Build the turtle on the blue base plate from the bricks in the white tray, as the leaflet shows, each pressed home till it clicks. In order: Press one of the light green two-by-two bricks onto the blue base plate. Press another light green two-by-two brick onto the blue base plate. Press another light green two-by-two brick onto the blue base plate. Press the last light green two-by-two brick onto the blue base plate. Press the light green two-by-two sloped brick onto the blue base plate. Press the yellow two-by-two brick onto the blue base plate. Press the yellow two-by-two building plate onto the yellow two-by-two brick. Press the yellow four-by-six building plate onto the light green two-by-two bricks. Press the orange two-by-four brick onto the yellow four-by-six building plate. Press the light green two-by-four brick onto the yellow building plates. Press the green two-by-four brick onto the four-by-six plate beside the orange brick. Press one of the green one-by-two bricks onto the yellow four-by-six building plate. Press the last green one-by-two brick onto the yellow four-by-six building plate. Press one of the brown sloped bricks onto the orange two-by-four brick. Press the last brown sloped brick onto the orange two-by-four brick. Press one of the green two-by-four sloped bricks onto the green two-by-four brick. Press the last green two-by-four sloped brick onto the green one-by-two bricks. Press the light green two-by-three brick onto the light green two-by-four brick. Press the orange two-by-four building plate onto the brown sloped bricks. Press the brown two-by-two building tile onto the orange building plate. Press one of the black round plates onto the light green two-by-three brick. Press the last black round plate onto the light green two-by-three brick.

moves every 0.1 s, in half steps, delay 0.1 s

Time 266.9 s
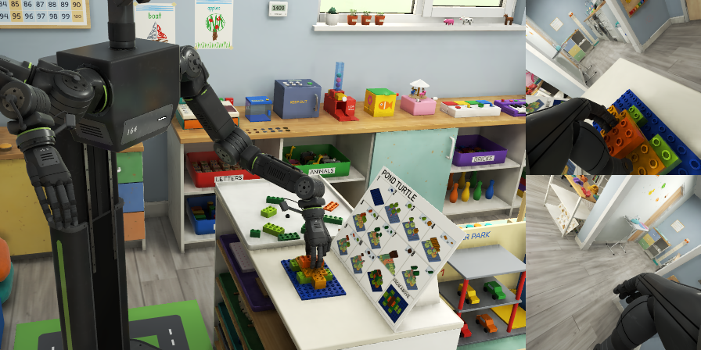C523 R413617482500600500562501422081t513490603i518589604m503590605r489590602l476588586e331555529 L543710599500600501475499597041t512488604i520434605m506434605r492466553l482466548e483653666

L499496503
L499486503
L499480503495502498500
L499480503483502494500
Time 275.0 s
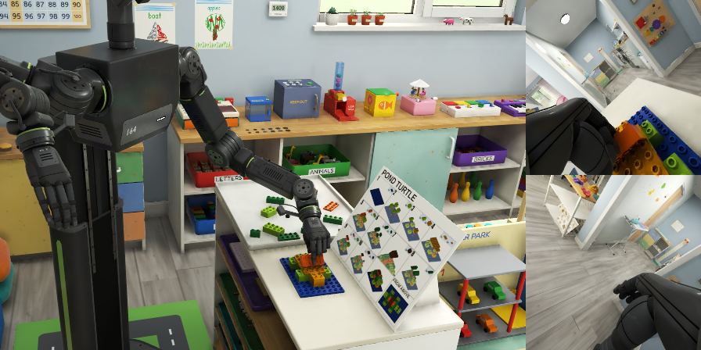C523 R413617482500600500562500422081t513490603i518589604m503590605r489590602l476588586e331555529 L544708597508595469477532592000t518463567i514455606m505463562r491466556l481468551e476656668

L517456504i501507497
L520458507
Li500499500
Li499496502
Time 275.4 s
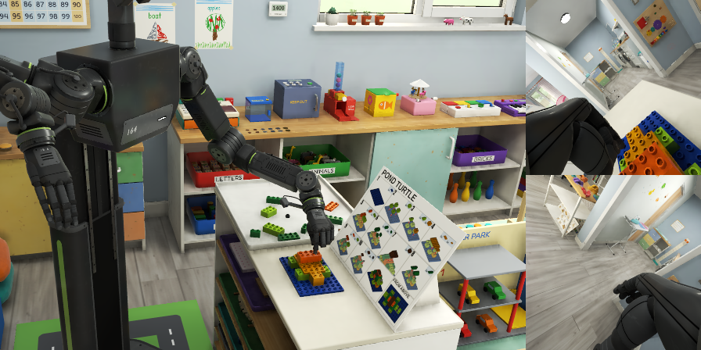C523 R413617482500600500562501422081t513490603i518589604m503590605r489590602l476588586e331555529 L546702598507595470477531592000t518463567i515465602m505463562r491466556l481468551e478655671

L503498501i499495502
hold
hold
L493498509512498502500
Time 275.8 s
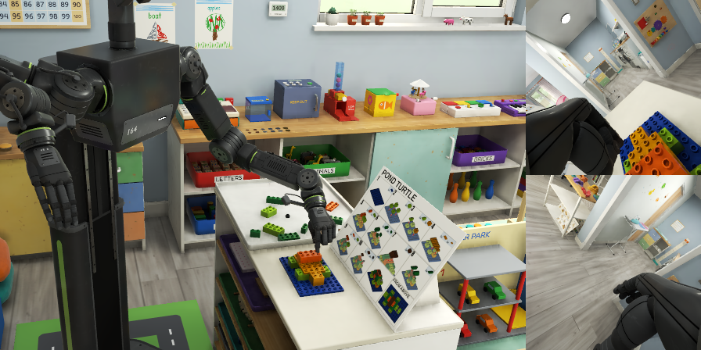C523 R413617482500600500562501422081t513490603i518589604m503590605r489590602l476588586e331555529 L547701598507595470477531592000t518463567i515461604m505463562r491466556l481468551e479654671

L488494518522496506500
L484490524532496509500
L482490525534496510500
L482490525534496510500
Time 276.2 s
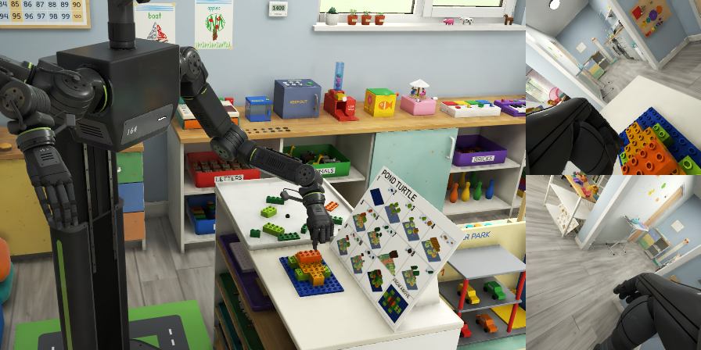C523 R413617482500600500562501422081t513490603i518589604m503590605r489590602l476588586e331555529 L545699601505598482474519595000t518463567i515461604m505463562r491466556l481468551e480653674

L484490524533496508500
L487494516524496505500
L493498509512498504500
L497500503
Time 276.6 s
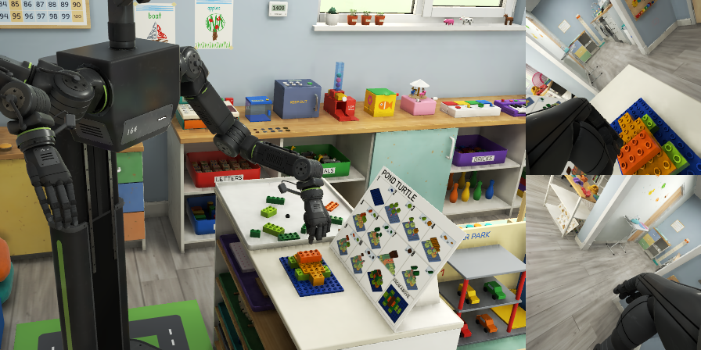C523 R413617482500600500562501422081t513490603i518589604m503590605r489590602l476588586e331555529 L542698605501600499471501596000t518463567i515462604m505463562r491466556l481468551e482650676

hold
hold
hold
Lt500500502i499496502m500500501
Lt499501513i498484504m500500510
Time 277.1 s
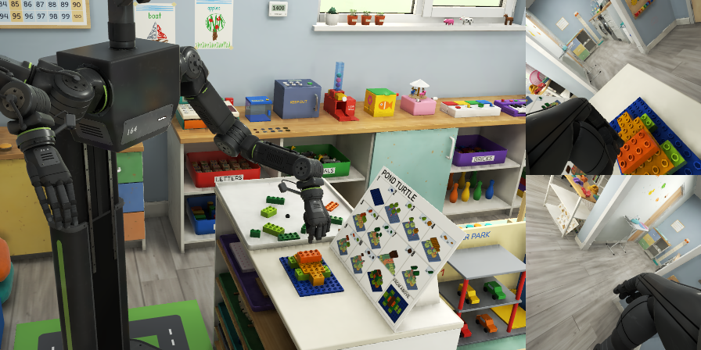C523 R413617482500600500562501422081t513490603i518589604m503590605r489590602l476588586e331555529 L542698605500600500471500596000t518463567i515461604m505463562r491466556l481468551e482650676

Lt497515531i500469504m499489529
Lt496538534i502460500m499469539l501500499
Lt496543522i506467497m499451531
Lt498531507i505479496m501462514
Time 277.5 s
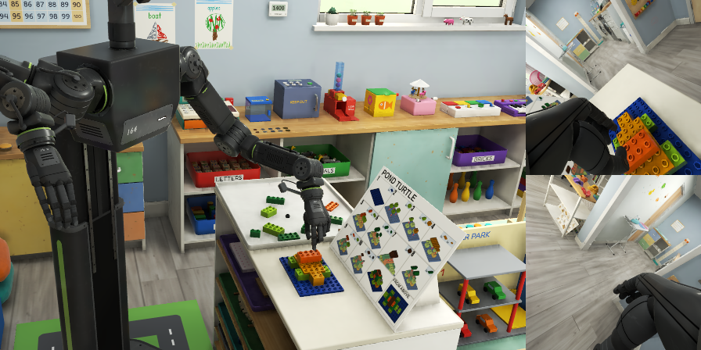C523 R413617482500600500562501422081t513490603i518589604m503590605r489590602l476588586e331555529 L542698605500600500471500596021t515476598i514432608m504453592r491466556l481468550e482650676

Lt499516498i504489497m502475501
Lt500507498
hold
L499504503t500496501i501502500m500504500
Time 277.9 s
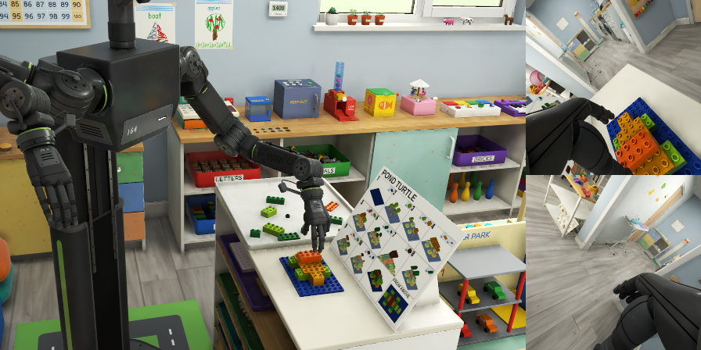C523 R413617482500600500562501422081t513490603i518589604m503590605r489590602l476588586e331555529 L542698605500600500471500596081t513509603i520413605m505411605r491466555l482468550e482650676

L498510501t500490501i500508500m500510500
L498516501t500485501i500510500m500513500
L498522501t500487500i500508499m500513500
L498524501t500489500i500508499m500511500
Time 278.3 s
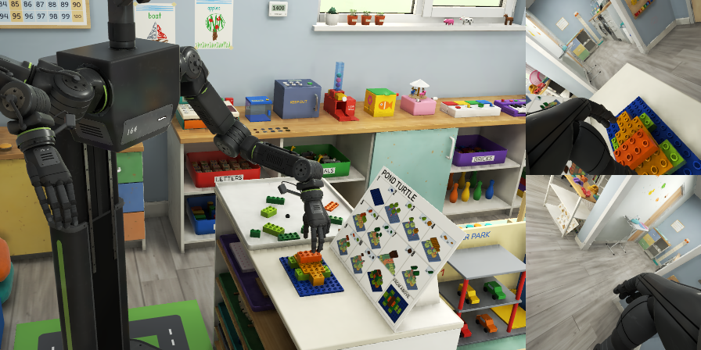C523 R413617482500600500562501422081t513490603i518589604m503590605r489590602l476588586e331555529 L542699605500600500471500596067t513500605i520422606m505420605r491466555l482468550e482650676

L498524501t500495500i500504500m500505500
L498524501t500497500i500505500m500504500
L498522501t500495500i500502500m500501500
L499524503t501485498i500506500m500506499r500500498l500499499
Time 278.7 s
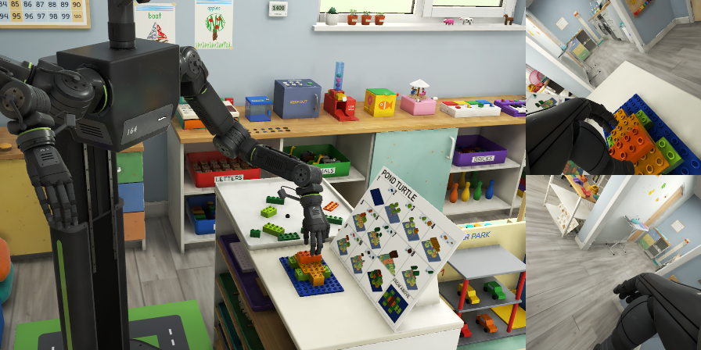C523 R413617482500600500562501422081t513490603i518589604m503590605r489590602l476588586e331555529 L542703605500600500471500596048t513490605i520429605m505430605r491466555l482468550e482651675

L499524503t500497500i500502500m500502500r501500500l500499500
L498524501t500504500m500500501r500500501
L498520501m500498501r500500501
L498514501
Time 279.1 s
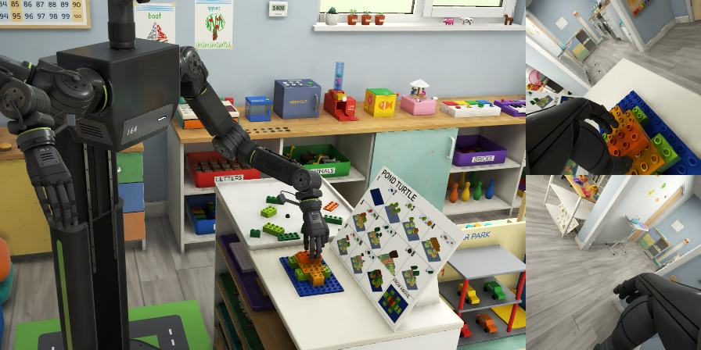C523 R413617482500600500562501422081t513490603i518589604m503590605r489590602l476588586e331555529 L542707605500600500471500596041t513486604i520432605m505432605r492466555l482467550e481652674

L501510502
hold
hold
hold
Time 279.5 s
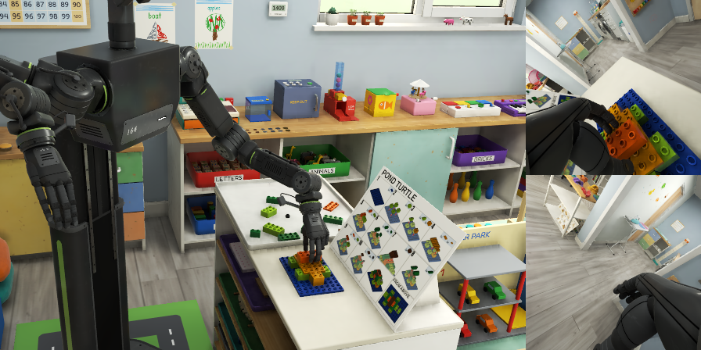C523 R413617482500600500562501422081t513490603i518589604m503590605r489590602l476588586e331555529 L542708605500600500471500596045t513489604i520432605m505432605r492466556l482467550e481652673

L498500501t500496500i500503500m500503500
Lt500491500i500508500m500509500
Lt500495500i500502500m500502500
Lt501482497i499508499m500508498r500500498l501500499
Lt500498500i500504500m500504500r499500500l501500500
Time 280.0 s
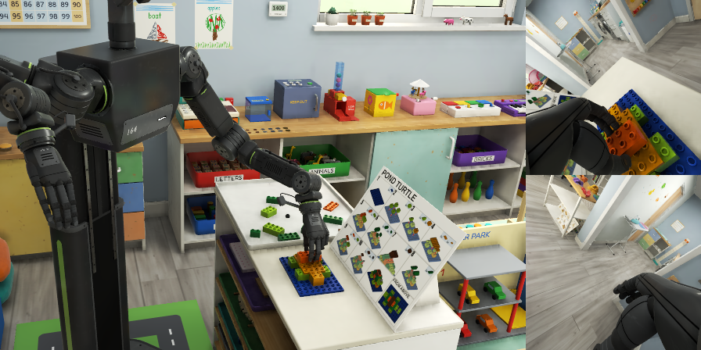C523 R413617482500600500562501422081t513490603i518589604m503590605r489590602l476588586e331555529 L542708605500600500471500596033t513483604i520437605m505438606r492466556l482467550e481652673

Li500505500m500505500r500500501
Lt501488497i500506499m500506498r500500499
Lt503469489i499512497m499512495r500500498l500500498
Lt505458479i498518494m499517492
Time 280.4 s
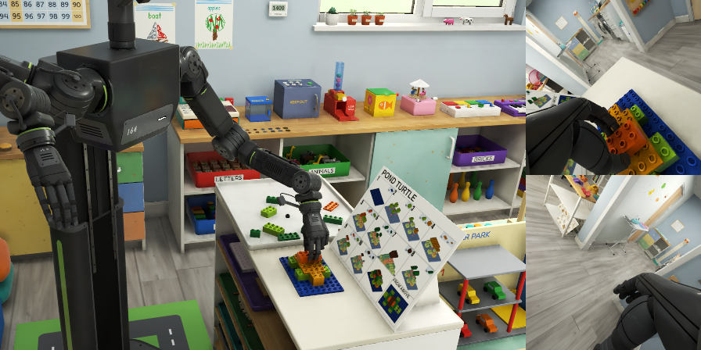C523 R413617482500600500562501422081t513490603i518589604m503590605r489590602l476588586e331555529 L542708605500600500471500596027t513480604i520440605m505440605r492466555l482467550e481652673

L499498503t505461480i498519493m499518492r500500497
L500494500t505461479i498522492m500521491l501500498
L499490492502504499500t504464482i498521493m500520492r500500498
L500490485502506499500t503468486i498518495m499517494r500500498l501500498
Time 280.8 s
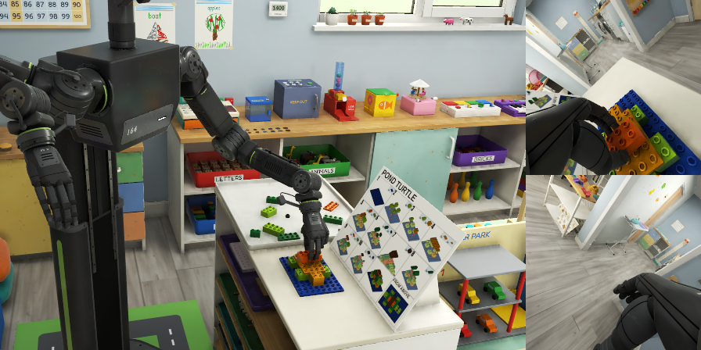C523 R413617482500600500562501422081t513490603i518589604m503590605r489590602l476588586e331555529 L542707605500600500471500596025t513478604i520440605m506440605r492466552l482467547e481652673

L498492486t503472489i498515496m498515495r500500498l500500498
Lt502477492i499512497m499512496r500500498
Lt501482494i500511498m499510497r500499498l500500498
Lt501484495i500509498m499509497r500499498l500499498
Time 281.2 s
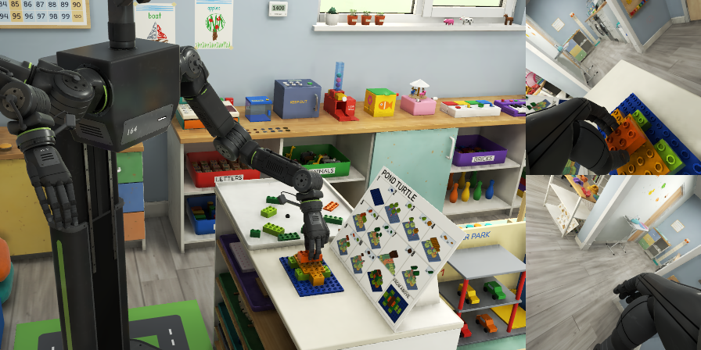C523 R413617482500600500562501422081t513490603i518589604m503590605r489590602l476588586e331555529 L542706602500600501474499597026t513478604i519440605m506440605r492467550l482467545e482652672

Lt501485496m499508498
Li499508498r500499499
L501506502t502480494i498510498m500510497l500499500
L502512504498502501500t502475492i498512497m500512496r500499499
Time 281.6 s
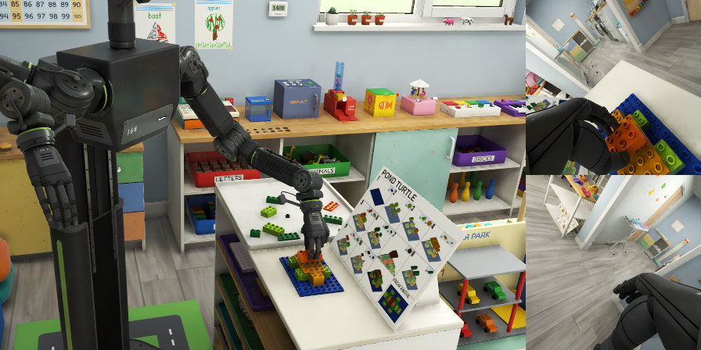C523 R413617482500600500562501422081t513490603i518589604m503590605r489590602l476588586e331555529 L542706602500600501474499597027t513479604i520440605m505440605r492465548l482466543e482652672

L500514504496502500500t503473490i499513497m500513495
Lt503472489i499514496r500499499
L499508503t503473490
L499506503500500500500
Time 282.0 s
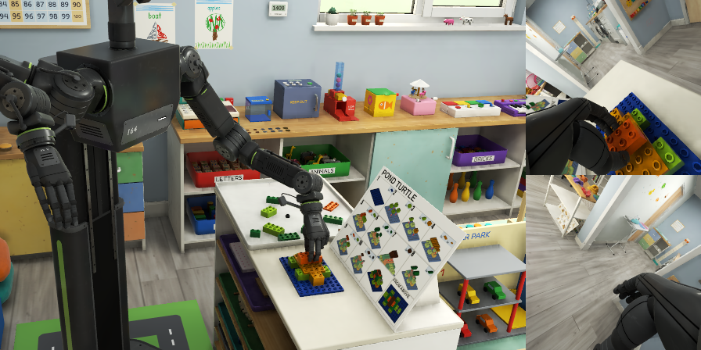C523 R413617482500600500562501422081t513490603i518589604m503590605r489590602l476588586e331555529 L542708603500600499475501597026t513478604i520440605m506440605r492464547l482465543e482652672

L500508500t502474491
L500508500t502476492i499512497m499512496
Lt502478492i499511497m499511496
Lt502479493i499510498m499510497
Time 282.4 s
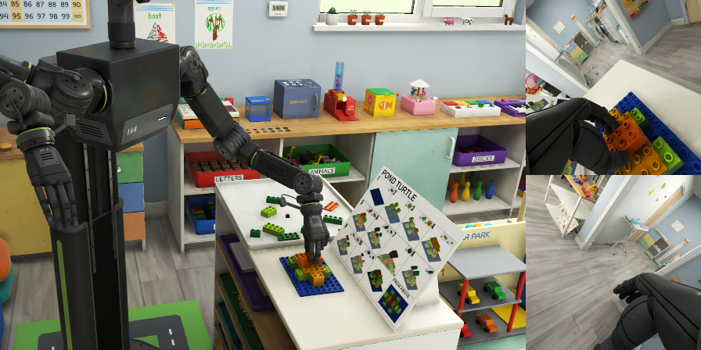C523 R413617482500600500562501422081t513490603i518589604m503590605r489590602l476588586e331555529 L542708603500600499475501597026t513479604i520440605m505440605r492464547l482465543e482652671

Lt502480494
Lt502478493
Lt502477492i499511497m500511496
hold
L499506503
L499510503t502476491i498512497
L499512503t502475491m499512496
L499516503t503474491i498513497
L501520502t503473490i499514497m499513496
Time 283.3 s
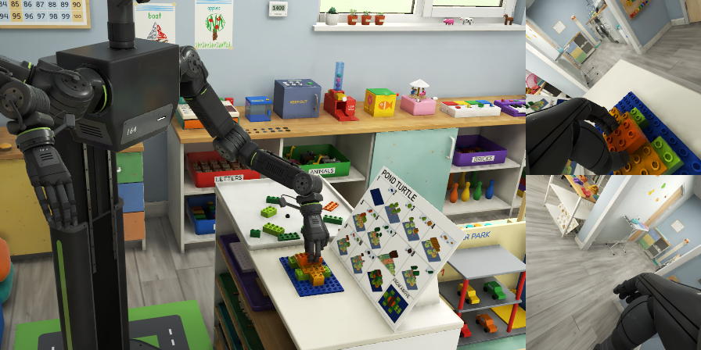C523 R413617482500600500562500422081t513490603i518589604m503590605r489590602l476588586e331555529 L542709603500600499475501597026t513479604i519440605m505440605r492464547l482465543e482652671

L501522502t503472489i499514496
L501526502t503473490
L501528502m500513495
L501530502
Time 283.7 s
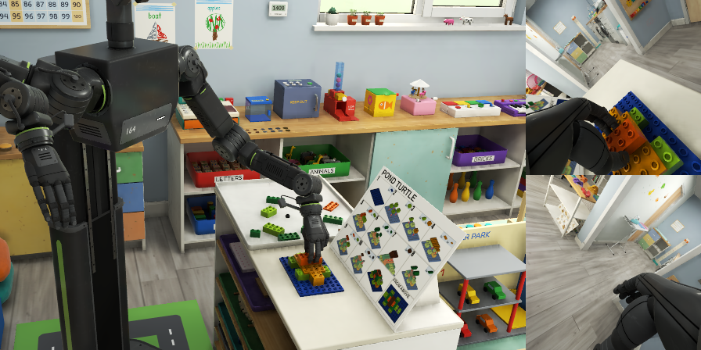C523 R412617482500600500562500422081t513490603i518589604m503590605r489590602l476588586e331555529 L542709603501600499475501597026t513479604i520440605m505440605r492464547l482465543e482652671

L499526503
L499524503t503469488i499515496m499514495
L500512504t503467486i498516496m499515495
L500500504t504466486
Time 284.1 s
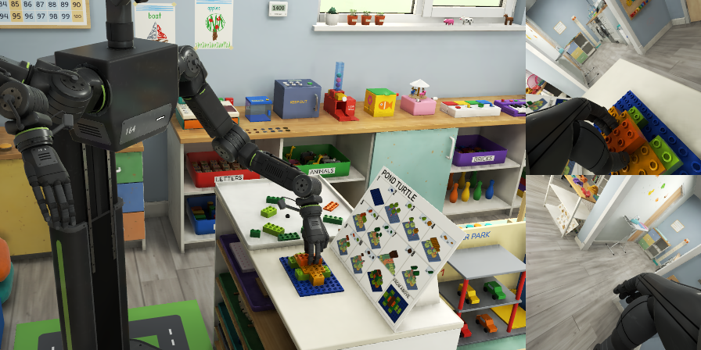C523 R412617482500600500562500422081t513490603i518589604m503590605r489590602l476588586e331555529 L542710602501600499475502597025t513479604i520441605m505441604r492464547l482465543e482652670

L500498504
Lt504468486
L501502502t503471489i499515496m500514495
Lt503475491i500513497m500513496
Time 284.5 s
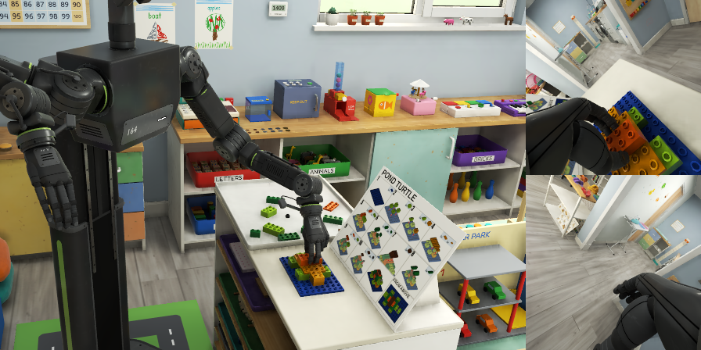C523 R413617482499600500562501422081t513490603i518589604m503590605r489590602l476588586e331555529 L542710603500600499475501597026t513479604i519441605m504441605r492464547l482465543e482652671

Lt502477492i500512497m500512496
Lt502479493i499511497m500511497
Lt501489498i499506499m500506499
Lt499500500i499500500m499500500
L499502503t500501500i500499500m500499500
Li500498500m500498500
Lt500501500i500498500m500498500
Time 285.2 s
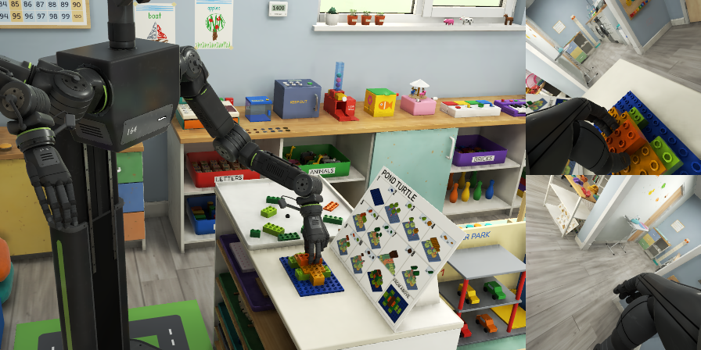C523 R413617482500600500562501422081t513490603i518589604m503590605r489590602l476588586e331555529 L542709603500600499475501597029t513481605i519439605m504439605r492464547l482465543e482652671

Lt500502500i500497500m500497500
Lt500510500i500492500m500492500r500501503l500501502
Lt500509500i500493500
Lt500506500i500497500m501496500r500501506l501502505
Lr500501504l500500503
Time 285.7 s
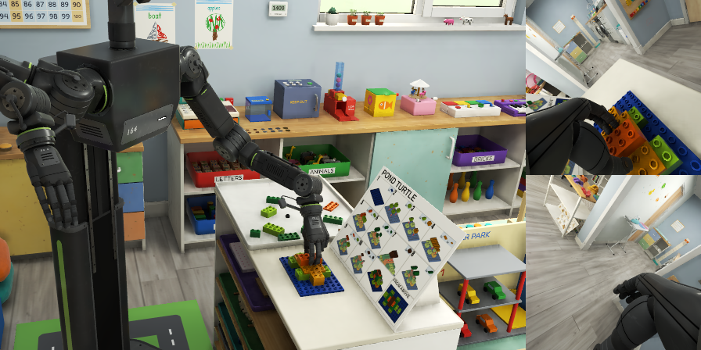C523 R413617482500600500562501422081t513490603i518589604m503590605r489590602l476588586e331555529 L542710603500600499475501597044t513488605i519432605m505432605r492465549l482466545e482652671

Lr500500503l500500503
Lr500500502
L498500501
Lr500501502l501501502
L498492501
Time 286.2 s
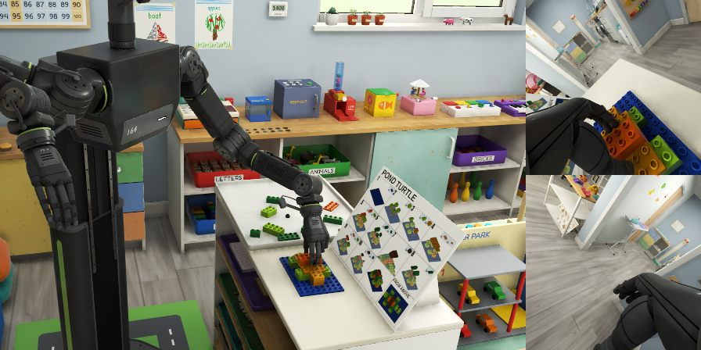C523 R413617482500600500562501422081t513490603i518589604m503590605r489590602l476588586e331555529 L542709603500600499475501597046t513490605i519432605m506431605r492466554l482466548e482652671

L501482502
L502468506498504501500
L505458513499510503500e512488513
L509458527499520507500e523482514
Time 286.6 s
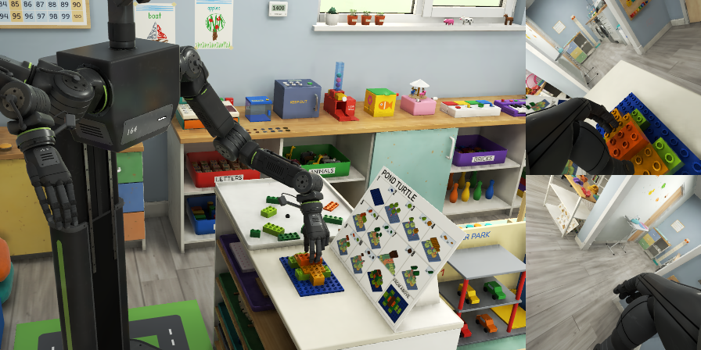C523 R413617482500600500562501422081t513490603i518589604m503590605r489590602l476588586e331555529 L542707603500600499475501597046t513490605i519432605m506431605r492466555l482467550e482652672

L515468543500530511500
L521480558499540513500
L521490569500544515500e551458509
L519494574500544515500e555450512
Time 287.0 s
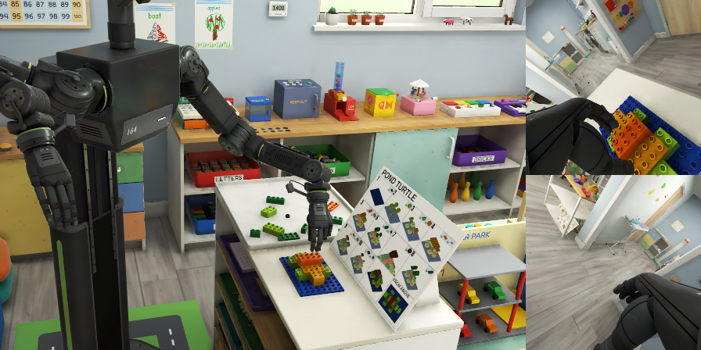C523 R413617482500600500562501422081t513490603i518589604m503590605r489590602l476588586e331555529 L544701609495600499490500600046t513490605i519432605m506431605r492466555l482467550e487648674

L513496581500544515500e556444516
L507498588502544514500e552442516
L499500593503544514500e545444516
L483502597505544513500e538442525
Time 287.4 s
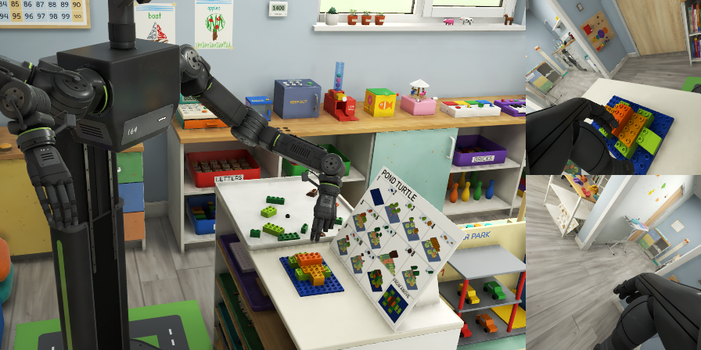C523 R413617482500600500562501422081t513490603i518589604m503590605r489590602l476588586e331555529 L547700622487599501516501599046t513490605i519432605m506431605r492466555l482467550e496640676

L466504602505544513500e532436541
L444504602505540513500e520430559
L424506600507536512500e504434569
L408508587506530510500e491440575
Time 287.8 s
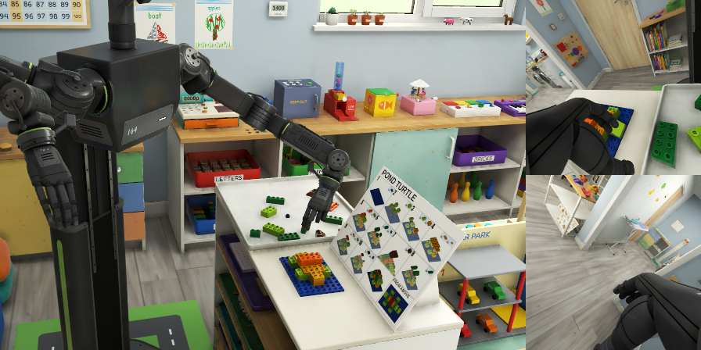C523 R413617482500600500562501422081t513490603i518589604m503590605r489590602l476588586e331555529 L542700638481598508541500591046t513490605i519432605m506431605r492466555l482467550e501630682

L402512572506524509500e485446569
L407516553503518507500e482456557
L423522538
L443522523502506504500
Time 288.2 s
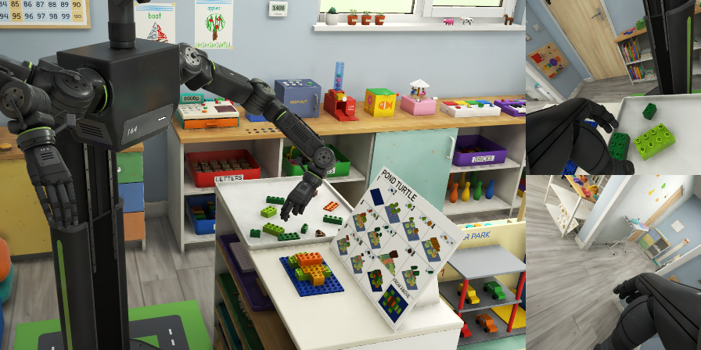C523 R413617482500600500562500422081t513490603i518589604m503590605r489590602l476588586e331555529 L527701652478597514554500584046t513490605i519432605m506431605r492466555l482467550e499620694

hold
L484508504
hold
hold
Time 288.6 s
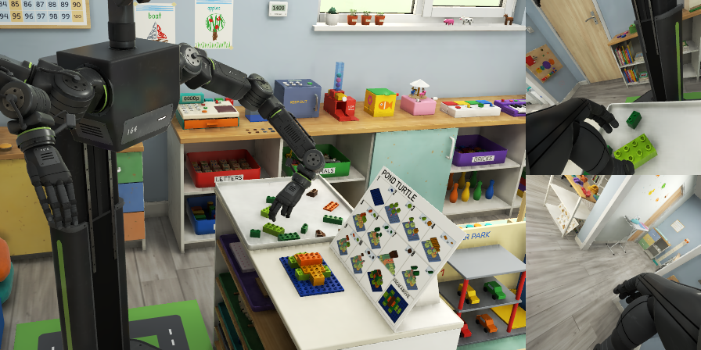C523 R413617482500600500562501422081t513490603i518589604m503590605r489590602l476588586e331555529 L520704655478596516557500582046t513490605i519432605m506431605r492466555l482467550e497619697

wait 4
L499502498
hold
hold
hold
